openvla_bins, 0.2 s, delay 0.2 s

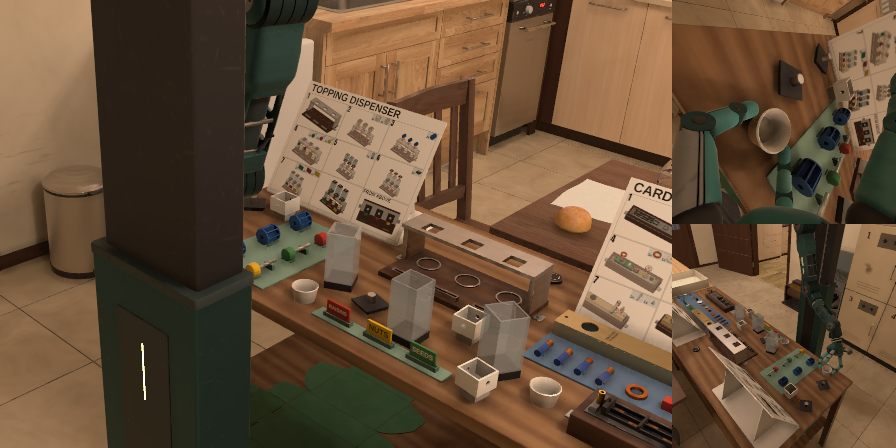R -308 12 1885, 33 22 92, 93 -26 -27, 118, tips 0 -42 151, 100 58 134, -38 22 153. Base. Camera 883, 6 -90 -43

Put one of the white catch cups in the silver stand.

128 128 128 128 128 128 184 128 128 128 128 128 128 128 128 128 128 128 128
